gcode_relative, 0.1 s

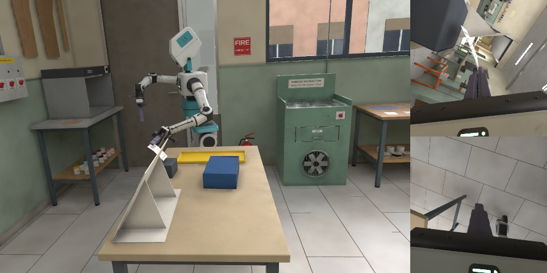R 471 26 948, 1 21 -98, -9 -97 -21, 0. L 404 813 969, 35 94 1, -54 20 82, 0. Base. Camera 382 2389 1427, -17 -95 -27, -98 19 -5

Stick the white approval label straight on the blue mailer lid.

T2 G91 G1 X0.0 Y0.0 Z0.0 A0.0 B0.0 C0.0 S1.7
